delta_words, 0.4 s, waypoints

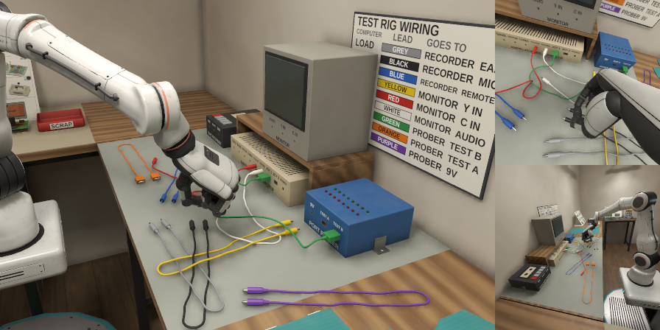R -101 466 828, -25 93 27, 96 21 17, 0, tips 24 56 154, 27 74 157, 9 62 97, -14 58 86, -31 57 78. Base. Camera 519, 0 40 92, 100 0 0

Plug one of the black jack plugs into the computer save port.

R right 3 down 29 near 6 open 4t500491500i499512500m500500508r500500503l501499506 B500500500
